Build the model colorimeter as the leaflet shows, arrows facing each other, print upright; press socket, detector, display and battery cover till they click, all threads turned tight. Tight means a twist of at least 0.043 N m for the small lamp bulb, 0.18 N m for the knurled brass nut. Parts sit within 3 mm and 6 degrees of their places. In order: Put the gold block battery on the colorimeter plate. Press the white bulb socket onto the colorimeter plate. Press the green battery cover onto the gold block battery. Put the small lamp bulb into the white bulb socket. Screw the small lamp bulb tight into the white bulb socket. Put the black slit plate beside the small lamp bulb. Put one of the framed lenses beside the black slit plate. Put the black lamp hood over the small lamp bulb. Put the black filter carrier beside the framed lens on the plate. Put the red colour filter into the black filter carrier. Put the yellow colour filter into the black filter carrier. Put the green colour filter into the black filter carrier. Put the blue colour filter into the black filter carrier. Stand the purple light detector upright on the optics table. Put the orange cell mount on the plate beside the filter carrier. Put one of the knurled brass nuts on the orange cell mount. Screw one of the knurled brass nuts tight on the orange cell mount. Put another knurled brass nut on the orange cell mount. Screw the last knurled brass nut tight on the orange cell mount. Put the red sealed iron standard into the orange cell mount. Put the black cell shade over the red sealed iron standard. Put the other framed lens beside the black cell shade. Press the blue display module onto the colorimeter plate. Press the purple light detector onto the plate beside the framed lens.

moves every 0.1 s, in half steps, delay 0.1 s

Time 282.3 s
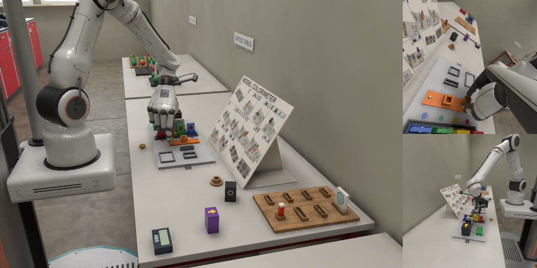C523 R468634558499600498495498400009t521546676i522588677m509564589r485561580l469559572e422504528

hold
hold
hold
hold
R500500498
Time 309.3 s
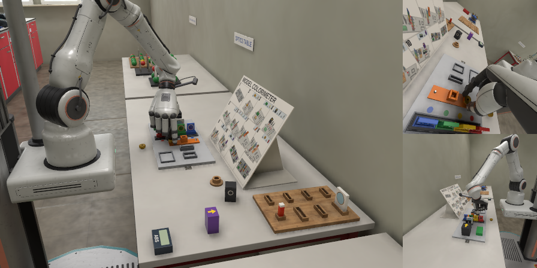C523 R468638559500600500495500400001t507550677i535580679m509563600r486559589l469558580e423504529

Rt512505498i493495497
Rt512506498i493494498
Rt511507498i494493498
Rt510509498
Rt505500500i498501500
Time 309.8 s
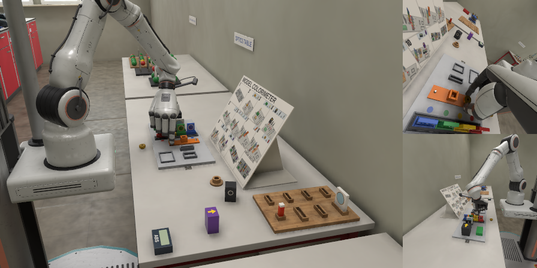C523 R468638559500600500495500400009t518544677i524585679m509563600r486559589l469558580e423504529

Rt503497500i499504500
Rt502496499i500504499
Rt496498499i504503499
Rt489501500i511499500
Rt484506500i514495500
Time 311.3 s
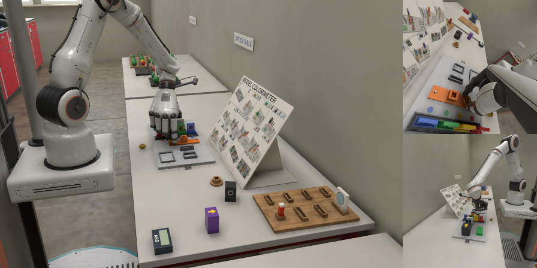C523 R468638559500600500495500400001t508549677i535581679m509563600r486559589l469558580e423504529

Rt511506498i493495498
Rt511507498i494494498
Rt510508498i496493498
Rt505500500i496501500
Rt503498500i498503500
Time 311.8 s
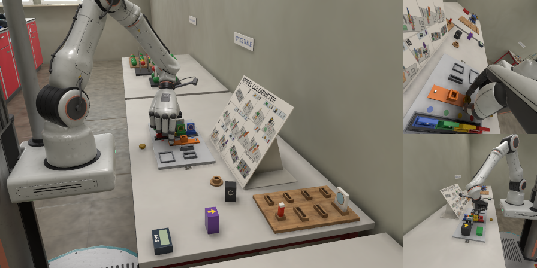C523 R468638559500600500495500400009t518544677i524585679m509563600r486559589l469558580e423505529

Rt502496499i500505499
Rt499497499i503503499
Rt492499499i508501500
Rt485504500i513496501
Rt484508500i514492500
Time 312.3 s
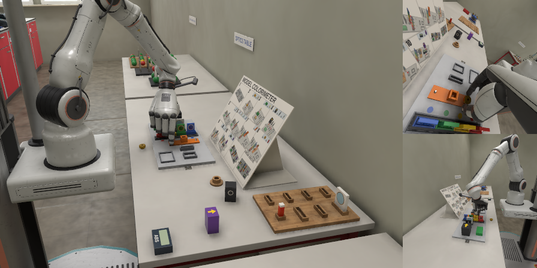C523 R468638559500600500495500400015t518540676i526590678m509563600r486559589l469558580e423504529

Rt490509500i509492500
Rt499509500i502492499
Rt506509500i496491499
Rt508509499i495491498
Rt508505500i496494499
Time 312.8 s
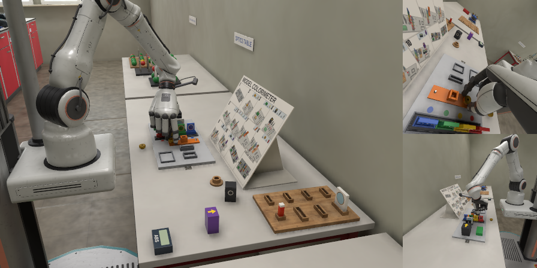C523 R468638559500600500495500400000t505551677i538578679m509563600r486559589l469558580e423504529

Rt508505500i495495498
Rt509504499i495496497
Rt510504499i494496497
Rt512504498i494495497
Rt512505498i493495497
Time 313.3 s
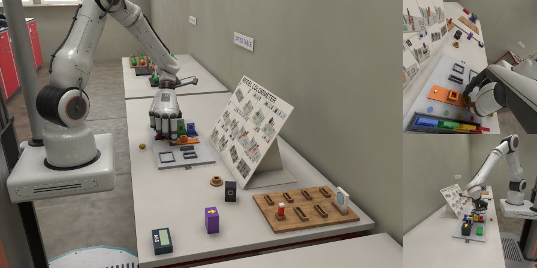C523 R468638559500600500495500400003t508549677i534582679m509563600r486559589l469558580e423504529

Rt511507498i493494498
Rt510508498i494493498
Rt508509498
Rt503499500i498501500
Rt502496500i500504500
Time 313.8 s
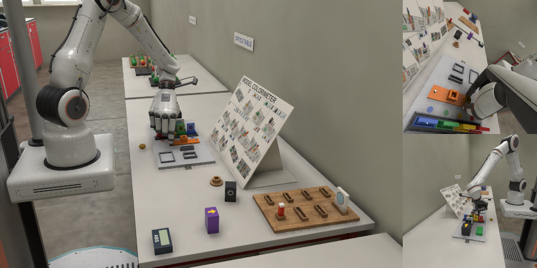C523 R468638559500600500495500400009t520544677i522586679m509563600r486559589l469558580e423505529

Rt501496499i501505499
Rt495498499i506503499
Rt488502500i512499500
Rt484507500i515493500
Rt487509500i512492500
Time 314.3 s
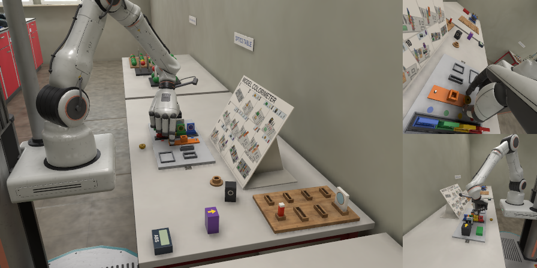C523 R468638559500600500495500400013t512542677i532589678m509563600r486559589l469558580e423504529

Rt495509500i504492500
Rt503509500i497492499
Rt507509499i494490498
Rt508505500i495494499
Rt508505499
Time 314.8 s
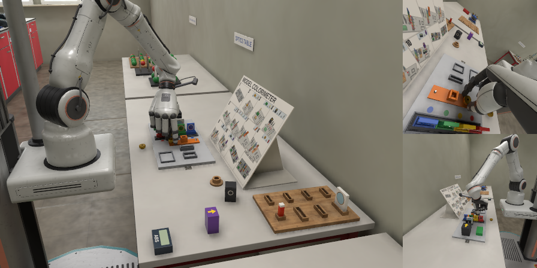C523 R468638559500600500495500400000t505552677i537579679m509563600r486559589l469558580e423504529

Rt509504499i496495498
Rt510504499i495496497
Rt511504499i494496497
Rt512505498i493495497
Rt512506498i493494498
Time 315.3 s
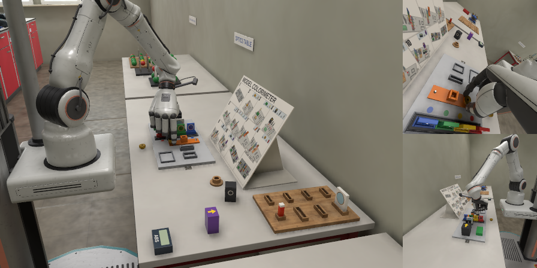C523 R468638559500600500495500400004t509548677i532583679m509563600r486559589l469558580e423505529

Rt511507498i494493498
Rt509509498i496492498
Rt504500500i497501500
Rt502497499i499503499
Rt502496499i500505499
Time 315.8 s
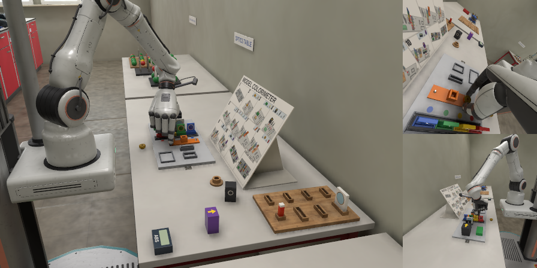C523 R468638559500600500495500400010t520543677i522587679m509563600r486559589l469558580e423505529

Rt498497500i504503500
Rt490500500i509500500
Rt484505500i514495500
Rt485509500i514492500
Rt492509500i507492500
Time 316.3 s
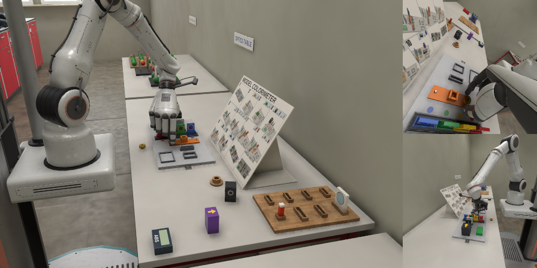C523 R468638559500600500495500400012t510542677i532588678m509563600r486559589l469558580e423504529

Rt501509500i500492499
Rt506509499i495491498
Rt507508499i495492498
Rt508505500i496495499
Ri496495498
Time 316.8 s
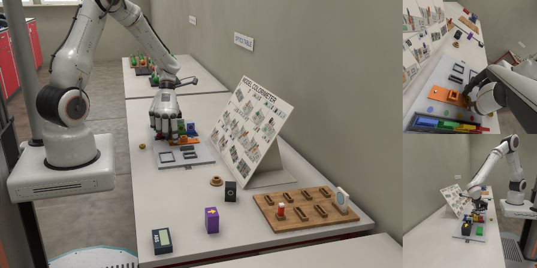C523 R468638559500600500495500400000t505552677i537579678m509563600r486559589l469558580e423504529

Rt509504499i495496498
Rt511504499i495496498
Rt512504498i494496497
Rt512505498i493495497
Rt512507498i493494498
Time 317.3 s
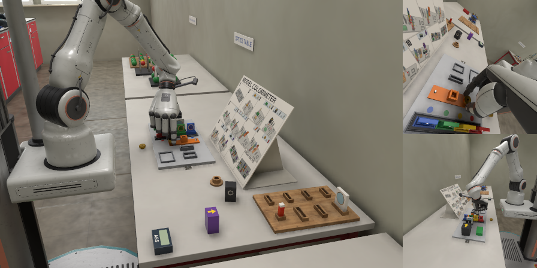C523 R468638559500600500495500400005t510547677i531583679m509563600r486559589l469558580e423504529

Rt511508498i495492498
Rt509509498i498492498
Rt503498499i498502499
Rt501496499i499505499
Rt499496500i501504500
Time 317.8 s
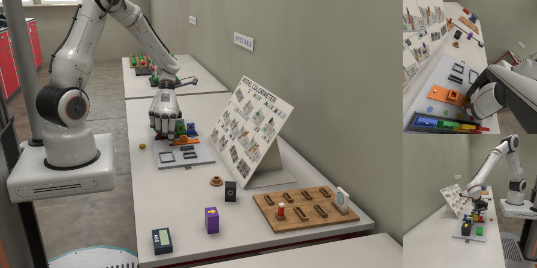C523 R468638559499600500495500400010t520544677i522586679m509563600r486559589l469558580e423505529

Rt493499500i507502500
Rt487503500i513497500
Rt484508500i515493500
Rt489509500i510492500
Rt497509500i503492500
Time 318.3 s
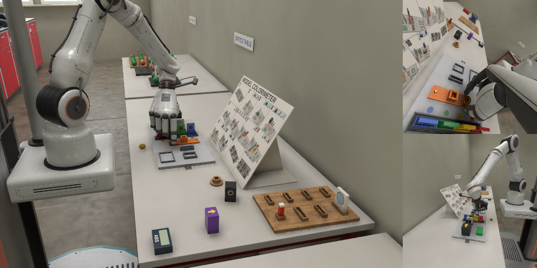C523 R468638559500600500495500400010t507544677i536586679m509563600r486559589l469558580e423504529

Rt505509499i497491498
Rt508509499i495491498
Rt508505500i496494499
Rt508504500i496495499
Rt508504500i495496498
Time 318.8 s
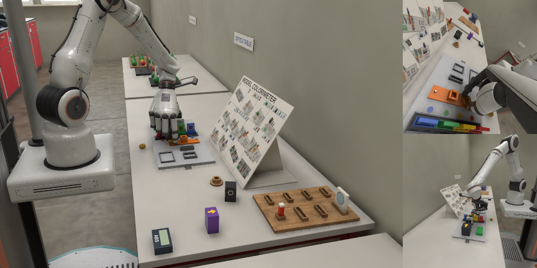C523 R468638559500600500495500400000t506551677i537579679m509563600r486559589l469558580e423504529

Rt510504499i495496497
Rt511504498i494496497
Rt512505498i493495497
Rt512506498i493494498
Rt511507498i494493498
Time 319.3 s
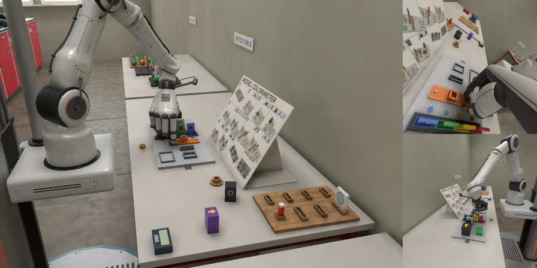C523 R468638559500600500495500400006t511546677i530584679m509563600r486559589l469558580e423505529

Rt510509498
Rt504500500i498501500
Rt502497500i499504500
Rt501496499i500504499
Rt496498499i504502499
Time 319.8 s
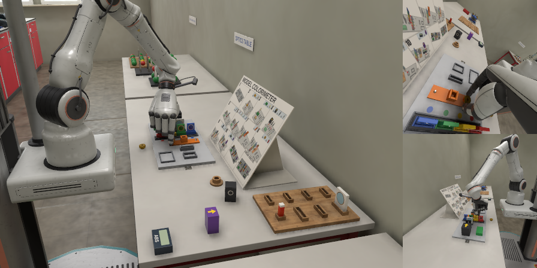C523 R468638559500600500495500400012t520543677i522588679m509563600r486559589l469558580e423504529

Rt489501500i510499500
Rt485506500i515495500
Rt487509500i513492500
Rt494509500i506492500
Rt502509500i499492499
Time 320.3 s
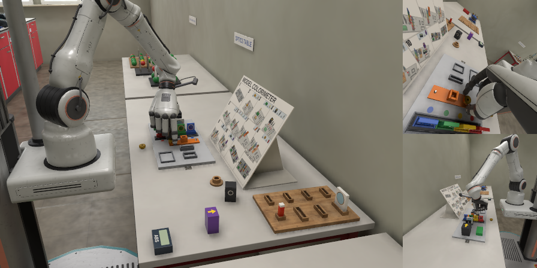C523 R468638559500600500495500400007t505546677i539584679m509563600r486559589l469558580e423504529

Rt507509499i495491498
Rt508505500i495494499
Ri496495499
Rt507504500
hold
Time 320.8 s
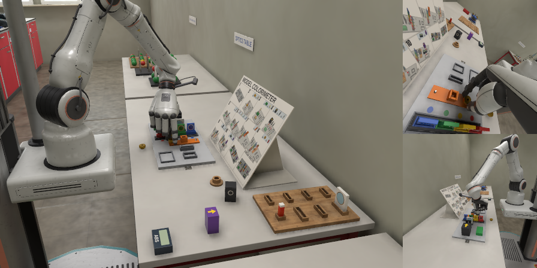C523 R468638559500600500495500400000t506551677i536579679m509563600r486559589l469558580e423504529

Rt507505499i497495498
Rt507505499
Rt507505499
hold
Rt507506499i497495497
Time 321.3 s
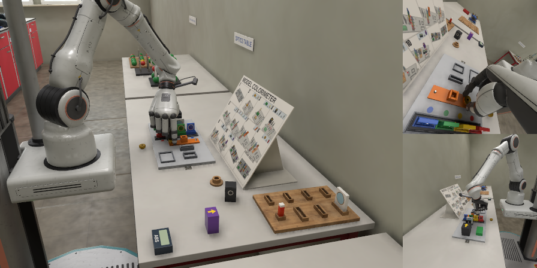C523 R468638559500600500495500400001t507550677i535580679m509563600r486559589l469558580e423504529

Rt505508499i497493497
Rt503505499i499496498
Rt499499500i502501500
Rt498496500i504504500
Rt500495500i501505500
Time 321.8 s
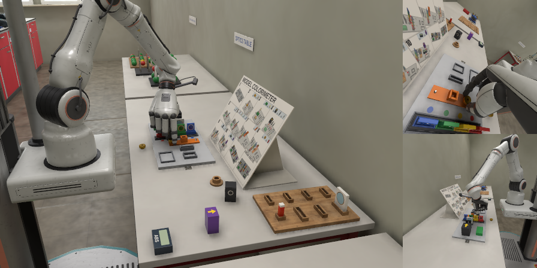C523 R468638559500600500495500400003t507548677i535582679m509563600r486559589l469558580e423505529

Rt506494500i495506500
Rt511494500i489505500
Rt513496500i488504500
Rt498501500i501500500
Rt501501500i498502500m500499504r500499502l500499501
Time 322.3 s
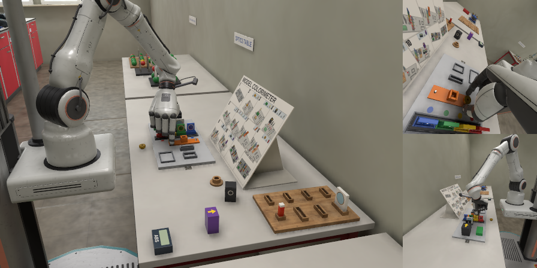C523 R468638559500600500495500400015t518540677i525590679m509563600r486559589l469558580e423504529

Rt504500500i496502500m499499506r500500503l501498504
Ri495502500m499499505l501498504
Rt503504500i497497500r500499503l501499503
Rt501507500i499493500
Ri500493500
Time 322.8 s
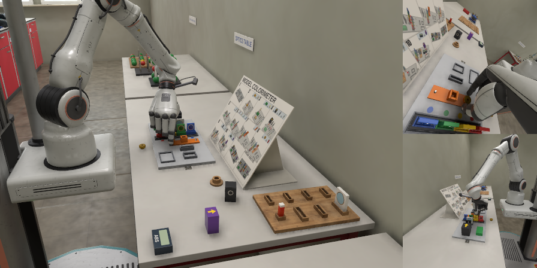C523 R468638559500600500495500400010t521543677i522588679m509562606r486557594l470556585e423504529

Rt500501499i500493499
Rt500505498
Rt501510497i501492497m500500496r500500497l500500497
Rt501512497i501492497r500500496l501500496
Rm500500495r500500496
Rt501510498m500500495r500500496l501501496
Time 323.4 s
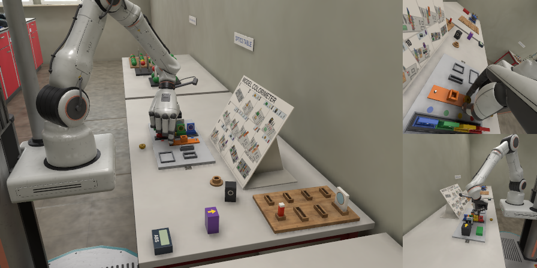C523 R468638559500600500495500400008t521544677i522585678m509562602r486557590l470556581e423505529

Rr500500496
Ri501492498m500500496r499500496l501501497
Rm500500496r499501496l500501497
hold
Rm500500496r500501496l500501497
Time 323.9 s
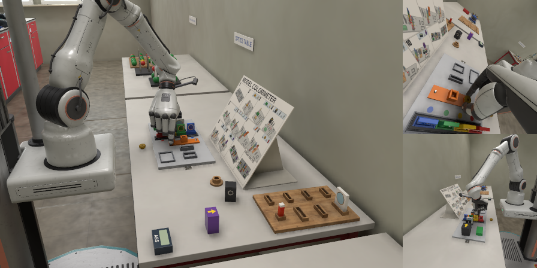C523 R468638559500600500495500400009t521544677i522586678m509563596r486557584l470557576e423504529

hold
Rm500500496r500501497l500501497
Rm500501496r500502498l500501498
hold
Rr499502499
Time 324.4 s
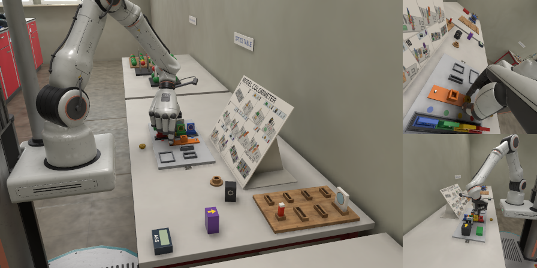C523 R468638559500600500495500400009t521544677i522586679m509564590r486559580l469559572e423504529

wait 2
Rt501505499i501495499m500500501r500499501l500500501
Rt500497500i500503500m500500503r500499503l500499502
Rt499495500i501505500m500499504r500499503l501499503
Rt493497500i506503500m500499504r500500503l501499503
Rt487502500i512498500m500500503r500500503
Rt484507500i515493500m500500503l501500502
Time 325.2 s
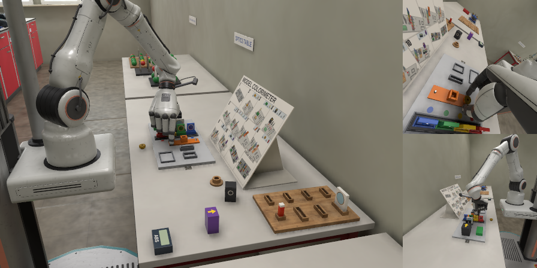C523 R468638559500600500495500400015t516540677i527590679m509563594r486559583l469558576e423504529

Rt488509500i511491500r500499502
Rt496509499i504492499m500500502r500499502l501500502
Rt504509499i497492498
Rt508509499i495491498r500500501
Rt508505501i495494499m500500501r500500501
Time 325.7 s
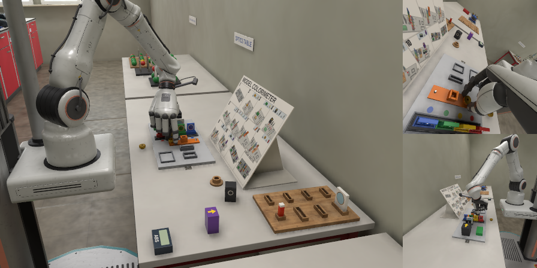C523 R468638559500600500495500400000t504552677i538579678m509563597r486558587l470558578e423504529

Rt508505500
Rt509504500i495495498
Rt510504499i494496497m500500501l500500501
Rt512504498i494496497
Rt512505498i494495497r500500501
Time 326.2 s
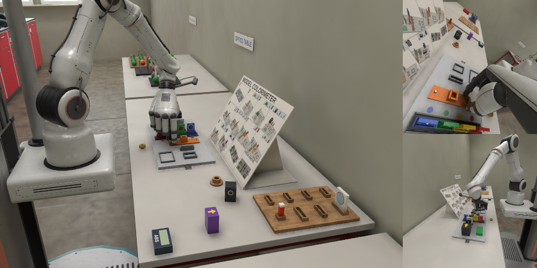C523 R468638559500600500495500400003t508548677i533582679m509563598r486558588l469558579e423504529

Rt512506498i494494498
Rt510507498i494493498
Rt509508498i496492498
Rt504499500i497501500
Rt502497500i499504500
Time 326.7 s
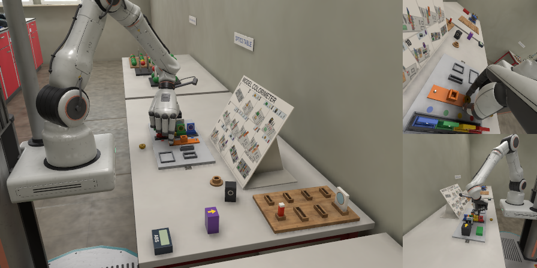C523 R468638559500600500495500400010t520544677i523586679m509563598r486558588l469558579e423504529

Rt501496499i499505499
Rt497497499i504503499
Rt490501500i510500500
Rt485506500i515495500
Rt485509500i513492500
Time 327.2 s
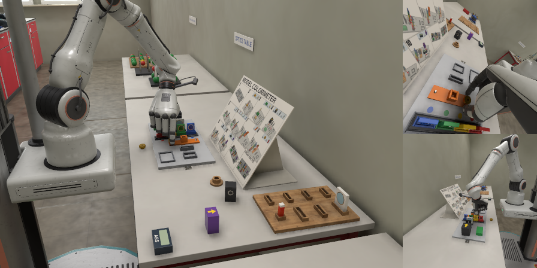C523 R468638559500600500495500400012t510542677i533588679m509563599r486558588l469558579e423504529

Rt493509500i507492500
Rt501509500i499492499
Rt507509499i495490498
Rt507508499i494491498
Rt508505500i496494499
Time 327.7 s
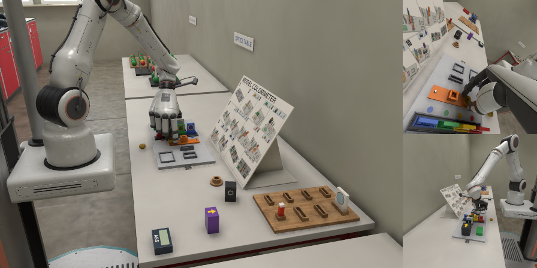C523 R468638559500600500495500400000t505552677i538578678m509563599r486558588l469558579e423504529

Rt508504500i496495498
Rt509504499i495496497
Rt511504499i494496497
Rt512504498i493496497
Rt513505498i494495497
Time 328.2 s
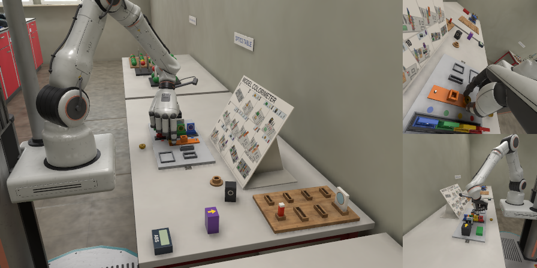C523 R468638559500600500495500400005t510547677i530584679m509563599r486558588l469558579e423505529

Rt512507498i494493498
Rt510508498i495492498
hold
Rt502498500i498502500
Rt501495500i500505500
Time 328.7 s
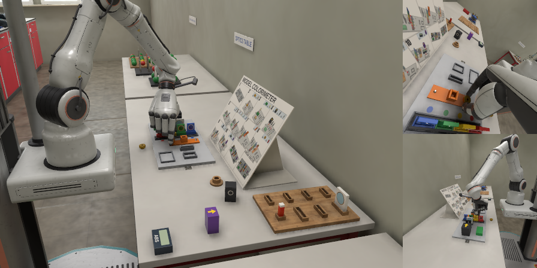C523 R468638559500600500495500400009t520544677i522586679m509563599r486558588l469558579e423505529

Rt499496500i502504500
Rt493499500i508502500
Rt486504500i513497500
Rt484508500i514493500
Rt489509499i509491499
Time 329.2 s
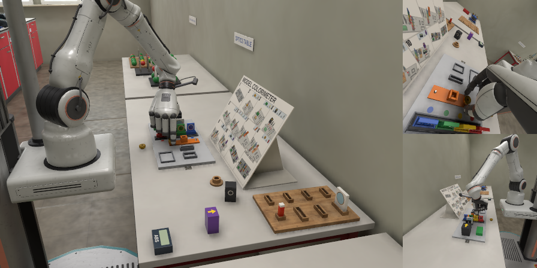C523 R468638559500600500495500400010t506544678i536586679m509563599r486558588l469558579e423504529

Rt498509499i502492499
Rt505509499i497491498
Rt508509499i495491498
Rt508505500i496494499
Rt508504500i496495498
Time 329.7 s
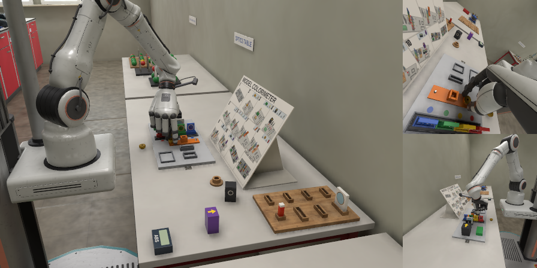C523 R468638559500600500495500400000t505552677i537578679m509563599r486558588l469558579e423504529

Rt509504500i495496498
Rt510504499i494496497
Rt512504499i494496498
Rt512505498i493495497
Rt512506498i493494498
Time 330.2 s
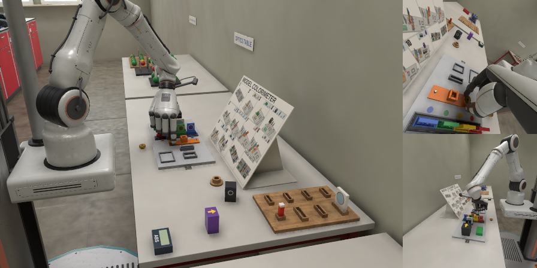C523 R468638559500600500495500400006t511546677i529584679m509563599r486558588l469558579e423504529

Rt512508498i495493498
Ri497492498
Rt504499500i498501500
Rt502496499i499504499
Rt500496499i500504499
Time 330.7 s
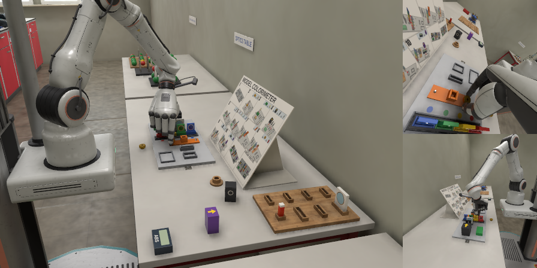C523 R468638559500600500495500400011t520543678i522587679m509563599r486558588l469558579e423504529

Rt495498500i505503500
Rt488502500i511499500
Rt485507500i515494500
Rt487509500i513492500
Rt494508500i505492500
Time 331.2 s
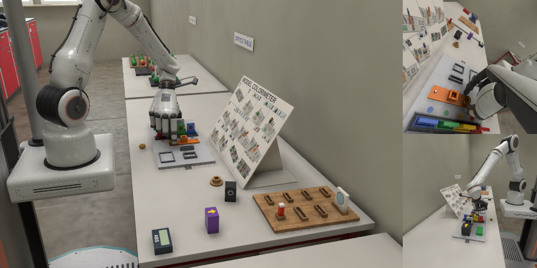C523 R468638559500600500495500400008t506545677i537586679m509563599r486558588l469558579e423504529

Rt502509500i498491499
Rt507509499i494490498
Rt508505500
Rt508504499i496495498
Rt509504500i496496498
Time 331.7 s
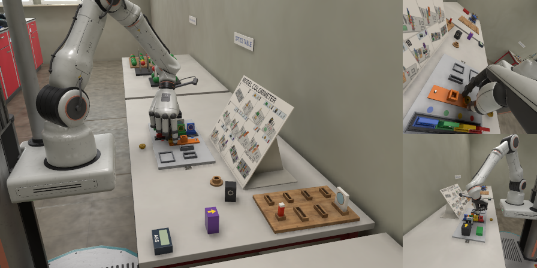C523 R468638559500600500495500400000t505552677i537578679m509563599r486558588l469558579e423504529

Rt510504499i495496498
Rt511504499i494496498
Rt512504498i493495497
Rt512506498i493495497
Rt512507498i494493497
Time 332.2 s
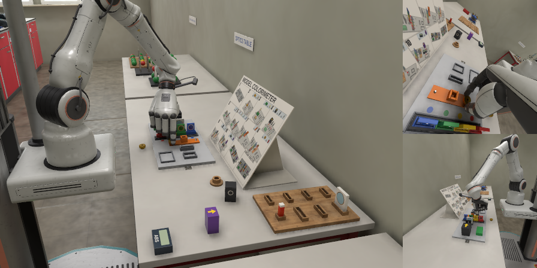C523 R468638559500600500495500400007t512546677i529584679m509563599r486558588l469558579e423504529

Rt510509498i495492498
Rt505500500i497500500
Rt502498500i499503500
Rt501496499i500504499
Rt498497499i503503499
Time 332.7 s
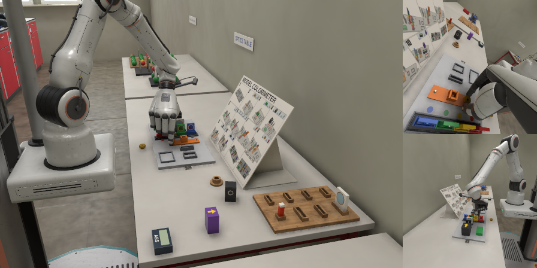C523 R468638559500600500495500400012t520542677i522588679m509563599r486558588l469558579e423505529

Rt492500500i509501500
Rt485505500i514496500
Rt485509500i514492500
Rt491509500i508492500
Rt500508500i501492499
